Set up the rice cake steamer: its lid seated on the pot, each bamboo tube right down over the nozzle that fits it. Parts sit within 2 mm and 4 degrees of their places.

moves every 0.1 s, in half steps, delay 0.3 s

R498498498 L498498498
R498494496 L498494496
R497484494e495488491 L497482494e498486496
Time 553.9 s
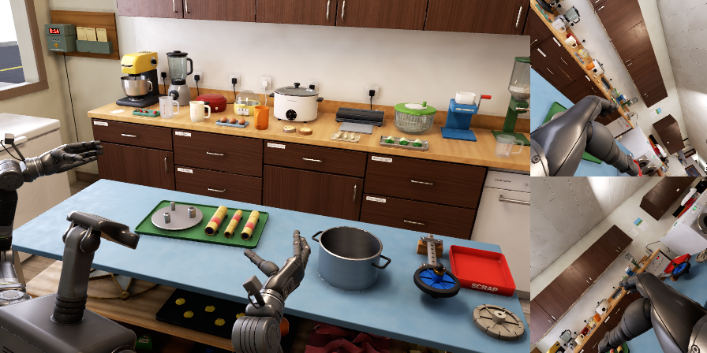C524 R508627456468488594593477529096t515488623i521606624m504606625r487607622l472604602e518716397 L370612555598485491491502400096t515512623i521394624m504394625r487393622l472396602e296695530

R495470491502500498500e491478487 L495470491502500498500e497474490
R495458491e486468484 L493458489e494464485
R497456494e486462484 L497454494e496456483
R498446496e486450480 L498442496e500446486
R498444498e488446479 L500442498500500500500e501444488
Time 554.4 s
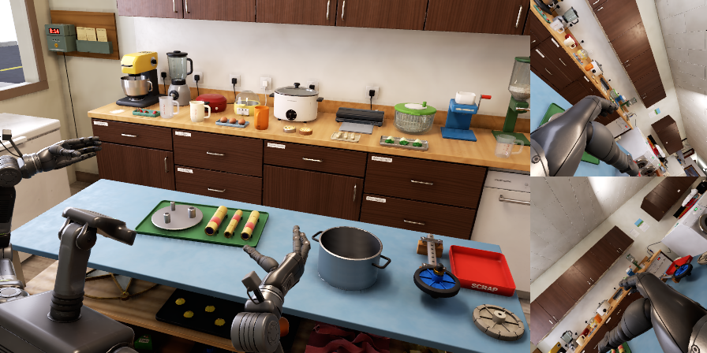C524 R507623454468487594593476529096t515488623i521606624m504606625r487607622l472604602e518712395 L370607553598484490491503400096t515512623i521394624m504394625r487393622l472396602e296691529

R500444500e488446479 L498446498e501446488
R500450498e488454485 L498452500e500452486
R498454498e485460488 L498456500e498454486
R498456498e485460488 L500456500e498454486
R500454500e485456486 L500452498e500452486
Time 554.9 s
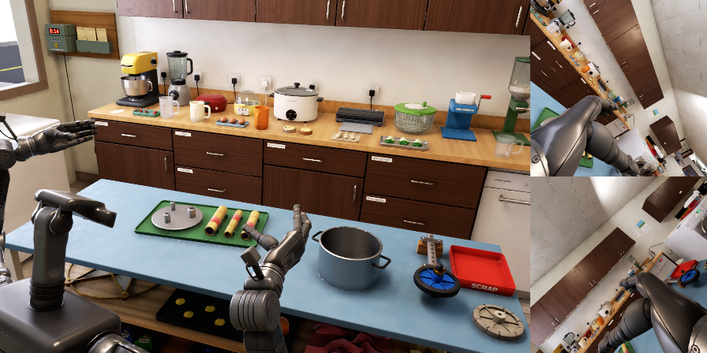C524 R507609454468487594593476529096t515488623i521606624m504606625r487607622l472604602e514699390 L369593552598484490491503400096t515512623i521394624m504394625r487393622l472396602e296678525

R500450500e488452485 L500450498e501450488
R500450500e490452485 L500452500e499450488
R500454500e490454485 L500454500e499452488
R500456500e489456487 L500456502e501454490
R500456500e489456487 L500456502e503454490
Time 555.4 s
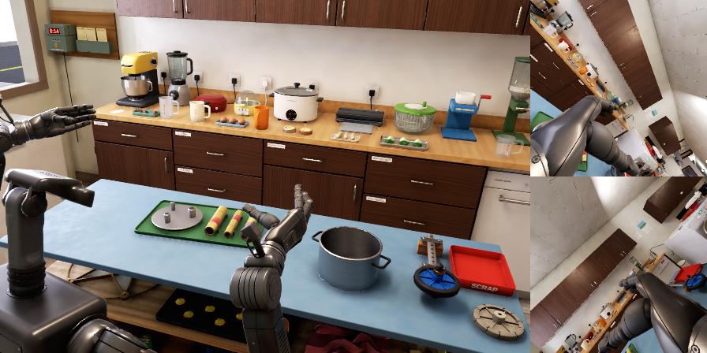C524 R507597454468487594593476529096t515488623i521606624m504606625r487607622l472604602e511688387 L369581553598484490491503400096t515512623i521394624m504394625r487393622l472396602e296666521

R500454500e492452485 L500454502e503454490
R500456500e492454485 L500456500e501456490
R502458502e491456487 L500460500e501456492
R502458502e491454487 L502458502e503456492
R500458502e494454485 L502458504e505456494
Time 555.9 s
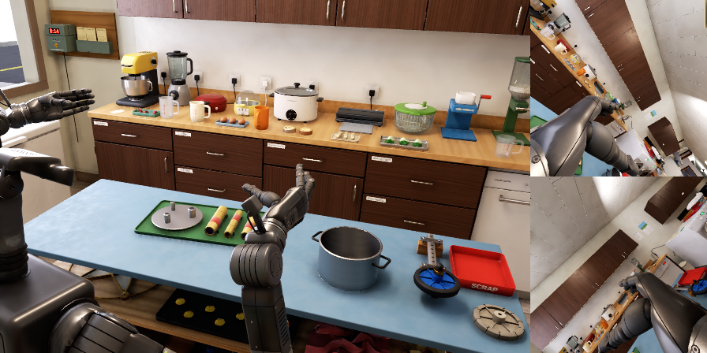C524 R507586454468487594593476529096t515488623i521606624m504606625r487607622l472604602e508675383 L369570553598484490491503400096t515512623i521394624m504394625r487393622l472396602e296654519

R500460502e494454485 L502460502498500502500e505458494
R502466502e492460485 L502468502e503462492
R502474502498500502500e489470487 L500476502e499472490
R502484502e493480489 L500484504
R500494502e497490492 L500494502
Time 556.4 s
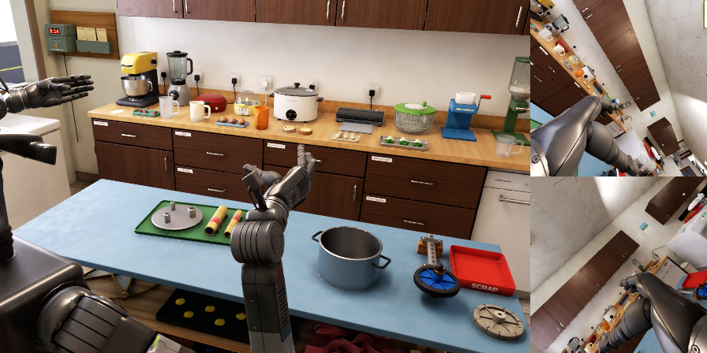C524 R507576455468487594593476529096t515488623i521606624m504606625r487607622l472604602e507664379 L370560554598485490491502400096t515512623i521394624m504394625r487393622l472396602e297643517

Re501498494
hold
hold
hold
hold
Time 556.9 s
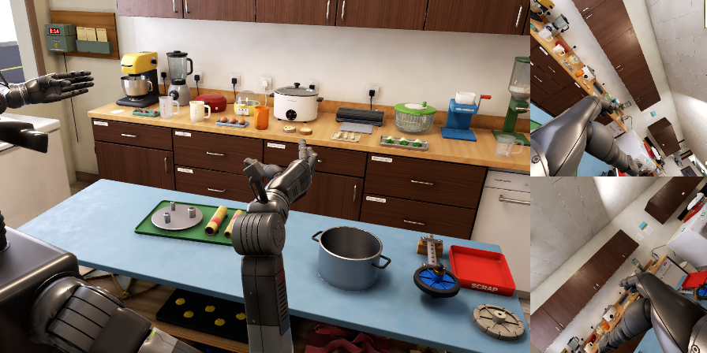C524 R508573456468488594593478529096t515488623i521606624m504606625r487607622l472604602e505659377 L370558554598485490491502400096t515512623i521394624m504394625r487393622l472396602e297639516

B503499495
B509496483
B517492469
B524488456
B530484445
B535481435
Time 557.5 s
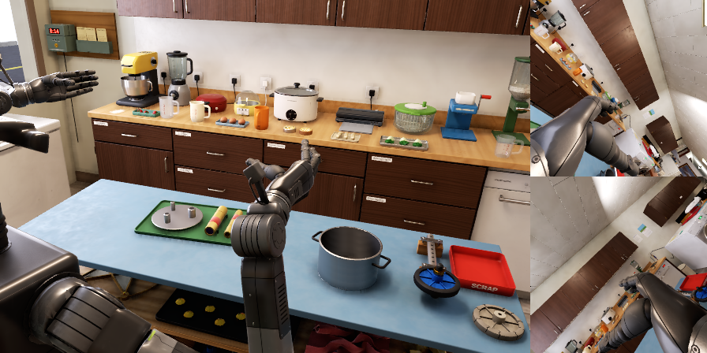C524 R510573452471488595594477526096t515488623i521606624m504606625r487607622l472604602e506659375 L375557555598485487488502401096t515512623i521394624m504394625r487393622l472396602e300639518

B538479430
B540478426
B540478425
B539478426
B536480431
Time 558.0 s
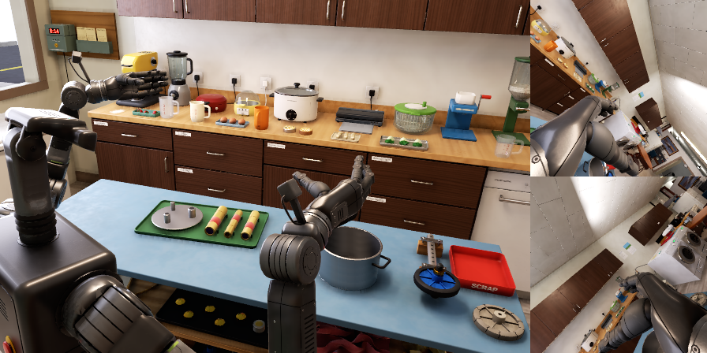C524 R534573433493488599597477504096t515488623i521606624m504606625r487607622l472604602e511659359 L426558564593485466466502406096t515512623i521394624m504394625r487393622l472396602e340639542

B533482437
B528485447
B522489459
B515492472
B508496486
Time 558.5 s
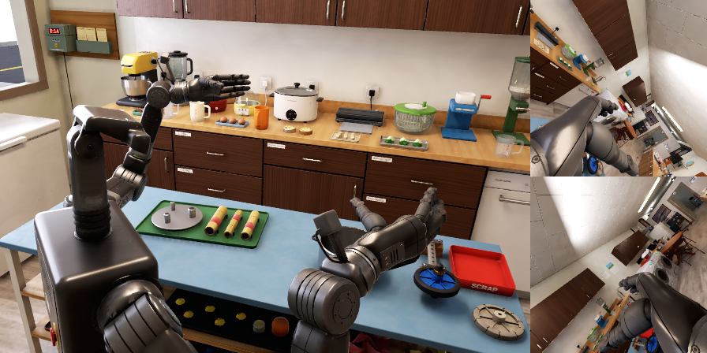C524 R554573404518488598595478479096t515488623i521606624m504606625r487607622l472604602e513659338 L483558557581485443443502418096t515512623i521394624m504394625r487393622l472396602e395639559

hold
hold
hold
hold
hold
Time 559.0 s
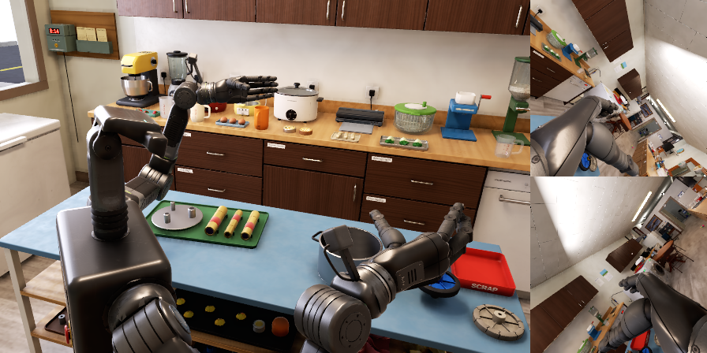C524 R558573394525488596594478473096t515488623i521606624m504606625r487607622l472604602e512659330 L498558553577485438437502422096t515512623i521394624m504394625r487393622l472396602e415639561

hold
hold
hold
hold
Lm500503500
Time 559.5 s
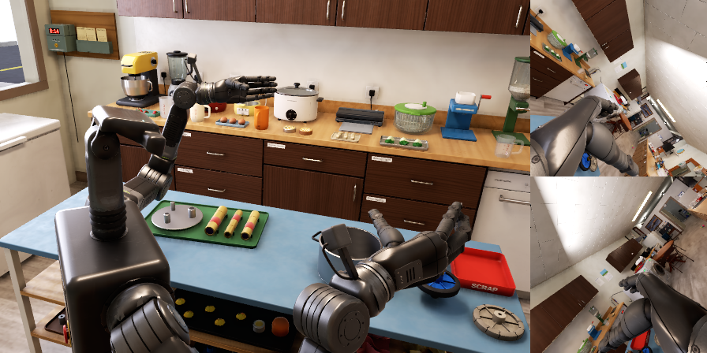C524 R558573395525488596594478473096t515488623i521606624m504606625r487607622l472604602e512659330 L498558553577485438437502422096t515512623i521394624m504394625r487393622l472396602e415639561

Li498500500m500520498r500513502l500503502
Li496500500m500547483r501546492l502524507
Li495500500m502555459r502561468l506556494
Lm503539454r502549450l507561465
Li498500500m502515468r502521458l504537454
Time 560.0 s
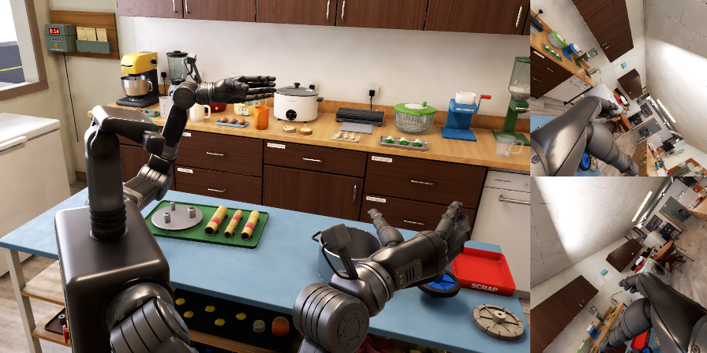C524 R558573395525488596594477473096t515488623i521606624m504606625r487607622l472604602e512659330 L497558553577485438437502422096t515512623i520394624m504407624r488402623l472398604e415639561

Ll501509465
Lm500500496l500500488
Lt500499500i500501500r500499495l501499495
L500500500t500494501i500507501
L498502502t500489501i500511501
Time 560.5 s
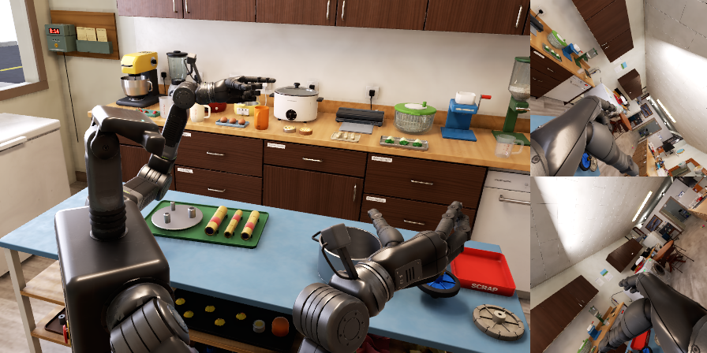C524 R558573395525488596594477473096t515488623i521606624m504606625r487607622l472604602e512659330 L497558553577485438437502422072t515512623i516395624m506456575r490460571l478462563e415639561

Lt500485501i500514501
Lt500487500i500514500
Lt500488500i500513500
Lt500487500i500512500
Lt500496500i500504500
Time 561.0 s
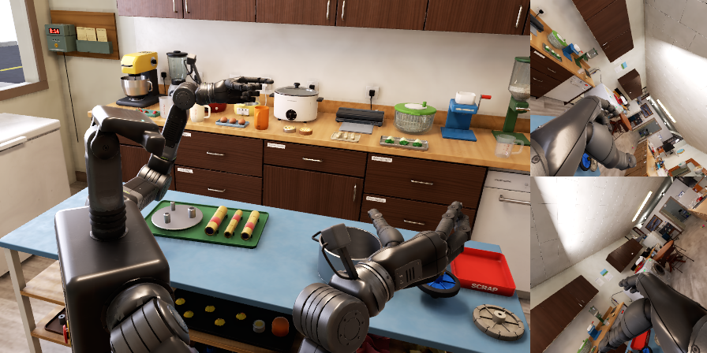C524 R558573395525488596594477473096t515488623i521606624m504606625r487607622l472604602e512659330 L497558553577485438437502422051t515499624i516409625m506456574r490459567l479461560e415639561

Lt500487499i500511499m500500498r500500498l500500499
Lt500499500i500503500m500501500r500500499l500500499
L498498500t500497500i500504500l500500501
Lt500498500i500502500m500500501l500500501
Lt501483497i502517497m500500498r500500498l500500499
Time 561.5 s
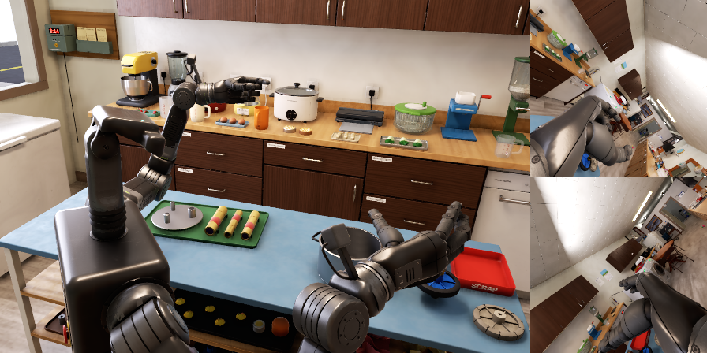C524 R558573395525488596594477473096t515488623i521606624m504606625r487607622l472604602e512659330 L497558553577485438437502422028t515483624i516425625m506456573r490460566l479461559e415639561

L500498500t500498500i499500500m500499500r500501500l501500500
Lr500500501
Lm500500501r500500501l500500501
hold
L500502500502498500500
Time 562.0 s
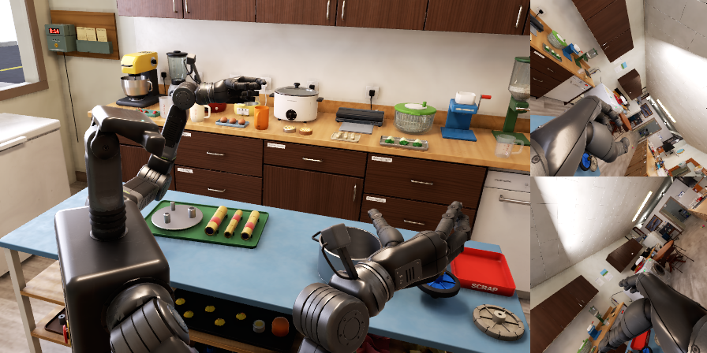C524 R558573395525488596594477473096t515488623i521606624m504606625r487607622l472604602e512659330 L497558553577485438437502422016t516475623i516432624m506456573r490460565l479461559e415639561

L504508502508496503500e486494502
L509518507515490508500e477490504
L511528513521486510500e465486504
L512540519529482515500e451480505
L513554528534480520500e439474504
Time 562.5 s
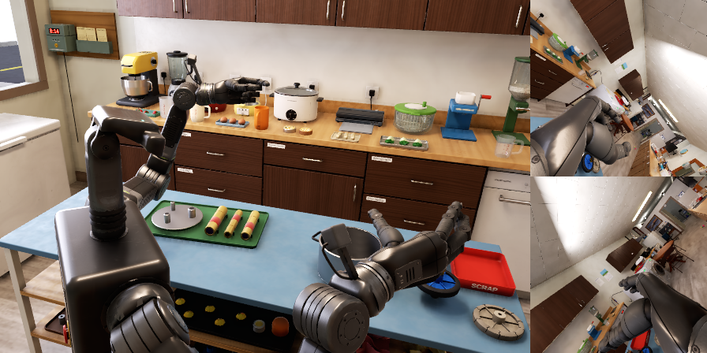C524 R558573395525488596594477473096t515488623i521606624m504606625r487607622l472604602e512659330 L498559554578488439439504421024t515481624i515427625m506457574r490460566l478461560e414639561

L510566537540476522500e432472501
L503582549543474527500e418470497
L492596559545474533500e412470493
L476606574546474537500e409466484
L461616584546474539500e402464477
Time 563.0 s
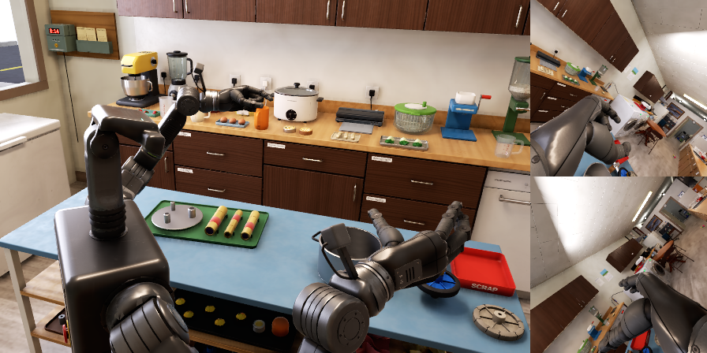C524 R558573395525488596594477473096t515488623i521606624m504606625r487607622l472604602e512659331 L501574561587518455452519414024t515481624i515427625m506457574r490460566l478461560e400634562

L440628590546476543500e401464467
L416640594541476547500e396466459
L394638591537478548500e401468451
L376634583533482548500e407474446
L361634574527484547500e410478438
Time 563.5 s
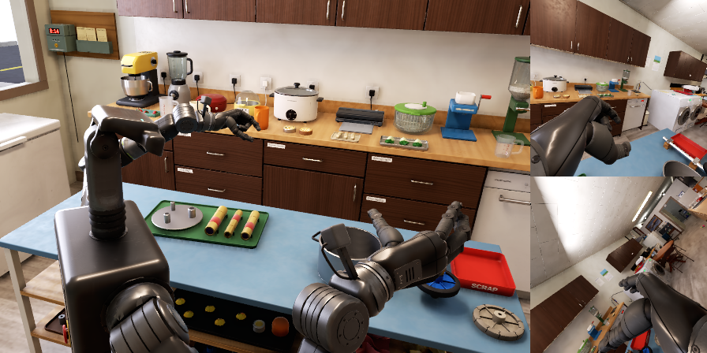C524 R558573395525488596594477473096t515488623i521606624m504606625r487607622l472604602e512659331 L491606583580559490461539417024t515481624i515427625m506457574r490460566l478461560e376625557

L351628558521484545500e415478433
L346626544515486546500e425480432
L350610528512488541500e435482433
L358600513508492535500e445484434
L371588500503492530500e454486439
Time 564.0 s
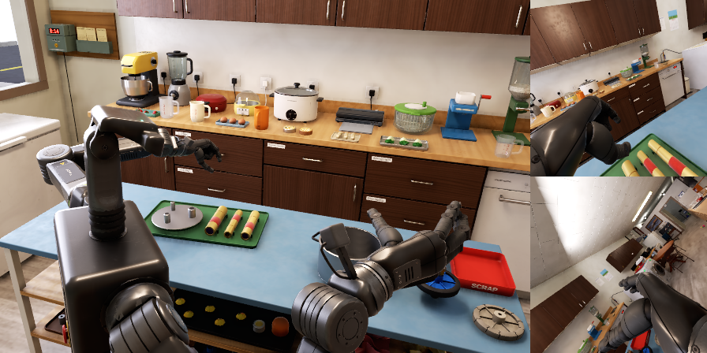C524 R557573395525488596594477473096t515488623i521606624m504606625r487607622l472604602e512659330 L455642603549585519456543421024t515481624i515426625m506457574r490460566l478461560e352618542

L390572492501494526500e464490446
L413556489500496520500e471494455
L431544489500496516500e478496463
L455528491499498510500e486496476
L476516495e493496487
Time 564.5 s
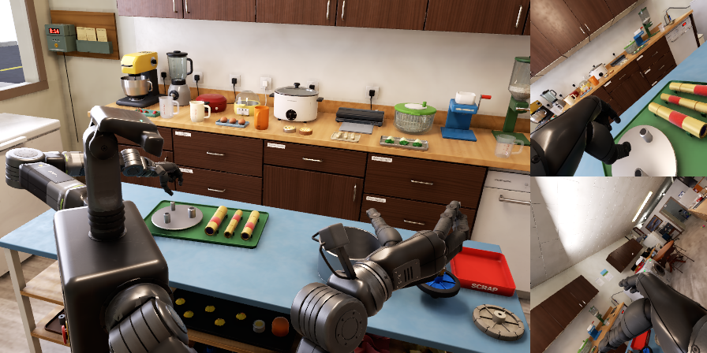C524 R557573395525488596594477473096t515488623i521606624m504606625r487607622l472604602e512659330 L420665605522594527451534420024t515481624i515426625m506457574r490460566l478461560e338614526

Le498498496
hold
hold
hold
hold
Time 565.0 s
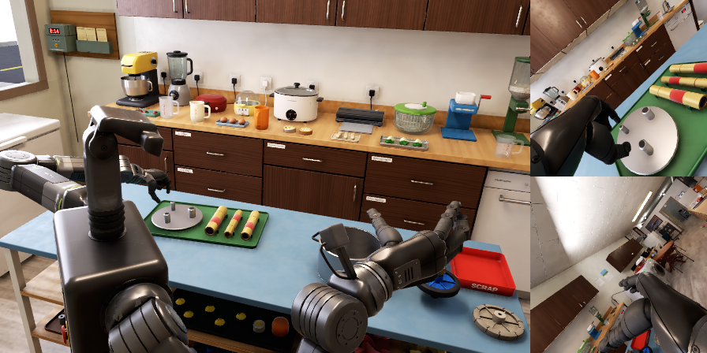C524 R557573395525488596594477473096t515488623i521606624m504606625r487607622l472604602e512659330 L411671603517595526450531419024t515481624i515426625m506457574r490460566l478461560e335614520

hold
L504500500
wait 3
L504510500
L506522501
L508540503500498502500
L508554505
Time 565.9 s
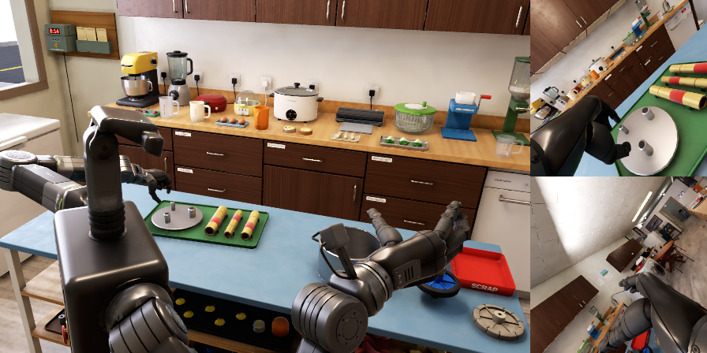C524 R557573395525488596594477473096t515488623i521606624m504606625r487607622l472604602e512659330 L411671604517595526450531419024t515481624i515426625m506457574r490460566l478461560e335614520

L507560507
L508558505
L508552503
L504546500t500497500i500502500
L502534500t500494500i500504500
